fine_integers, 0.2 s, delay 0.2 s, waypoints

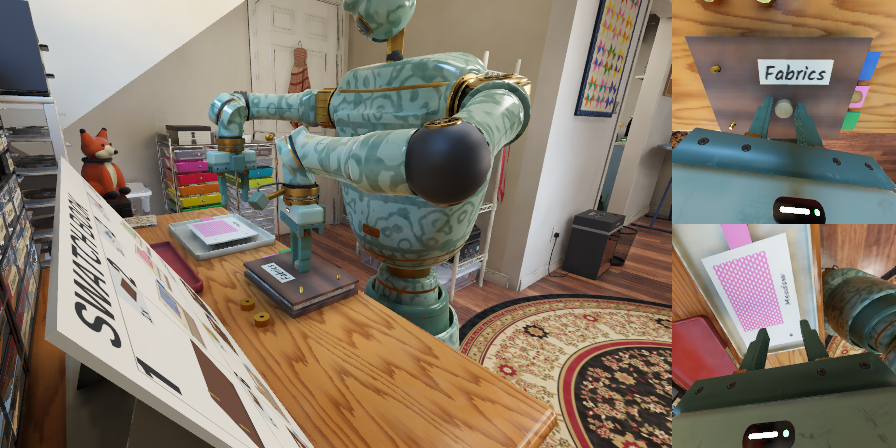R 402 -258 110, 0 1 -100, -100 0 0, 44. L 400 57 47, 1 0 -100, -21 -98 0, 31. Base. Camera 714 567 317, -59 -75 -31, -79 61 2
40153,-25765,10958,-22176,22226,131,4360,39998,5701,4668,31210,-3338,155,3102,0,0,0

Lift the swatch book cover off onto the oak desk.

40117,-25647,10864,-22178,22226,132,4297,39998,5701,4868,31207,-3338,166,30,3,8,-7
